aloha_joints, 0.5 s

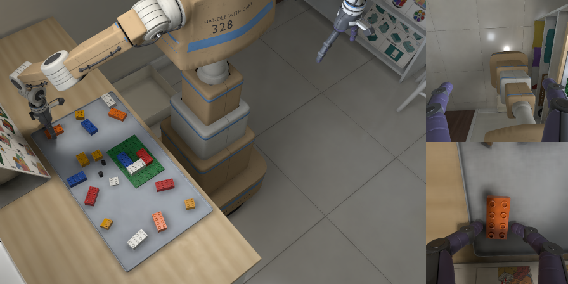R joints -25 69 -124 57 56 -1 113, -194 -617 31, 0 1 -100, 100 -8 0, 40, tips 0 -29 146, 0 28 147. L joints 139 7 -114 82 -83 50 -113, 383 143 497, 0 0 -100, 0 -100 0, 126, tips 0 75 146, 0 -74 147. Torso joints 586. Base. Camera 878 -799 1458, -39 38 -84, 62 78 6
[2.427, 0.130, -1.986, 1.435, -1.453, 0.867, -1.967, 1.00, 0.000, 0.075, 0.146, 0.000, -0.074, 0.147, -0.439, 1.198, -2.157, 0.999, 0.972, -0.022, 1.972, 0.32, 0.000, -0.029, 0.146, 0.000, 0.028, 0.147, 0.586, 0.000, 0.000, 0.000]

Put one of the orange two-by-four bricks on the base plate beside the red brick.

[2.427, 0.130, -1.986, 1.435, -1.453, 0.867, -1.967, 1.00, 0.000, 0.075, 0.146, 0.000, -0.074, 0.147, -0.440, 1.195, -2.152, 0.995, 0.967, -0.023, 1.973, 0.11, 0.000, -0.020, 0.146, 0.000, 0.019, 0.147, 0.586, 0.000, 0.000, 0.000]
